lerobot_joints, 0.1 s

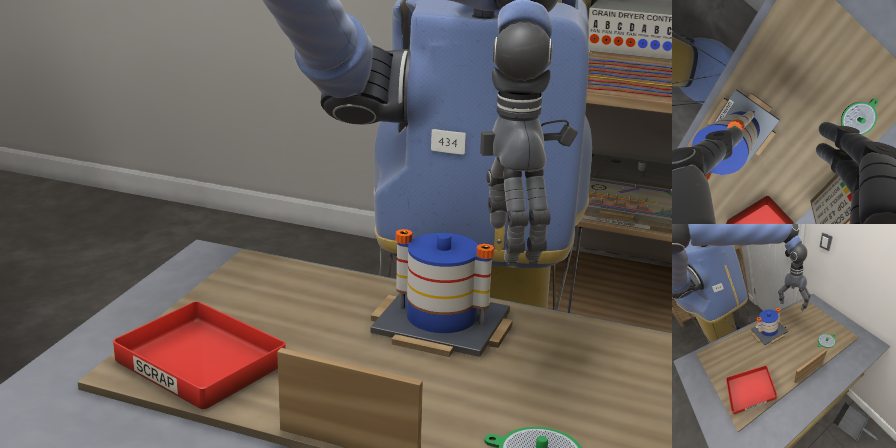R joints 134 13 -107 103 -73 39 161, 654 81 221, 1 0 -100, 95 32 1, 98, tips 0 -66 177, 15 55 178, -15 55 178. Torso joints 448. Base. Camera 2094 103 874, -90 -17 -41, -18 98 -1
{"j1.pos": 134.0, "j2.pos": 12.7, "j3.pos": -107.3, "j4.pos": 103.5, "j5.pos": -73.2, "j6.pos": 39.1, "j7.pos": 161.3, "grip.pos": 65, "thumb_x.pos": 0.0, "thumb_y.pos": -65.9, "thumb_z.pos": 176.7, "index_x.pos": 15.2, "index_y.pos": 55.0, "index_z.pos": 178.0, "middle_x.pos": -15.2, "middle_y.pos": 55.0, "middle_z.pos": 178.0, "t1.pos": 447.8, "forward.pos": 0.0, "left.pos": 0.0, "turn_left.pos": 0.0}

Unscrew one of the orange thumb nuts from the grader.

{"j1.pos": 134.8, "j2.pos": 12.8, "j3.pos": -108.6, "j4.pos": 103.9, "j5.pos": -71.6, "j6.pos": 39.5, "j7.pos": 164.2, "grip.pos": 52, "thumb_x.pos": 0.0, "thumb_y.pos": -56.9, "thumb_z.pos": 176.7, "index_x.pos": 15.2, "index_y.pos": 43.0, "index_z.pos": 178.0, "middle_x.pos": -15.2, "middle_y.pos": 43.0, "middle_z.pos": 178.0, "t1.pos": 448.3, "forward.pos": 0.3, "left.pos": 0.1, "turn_left.pos": 0.0}
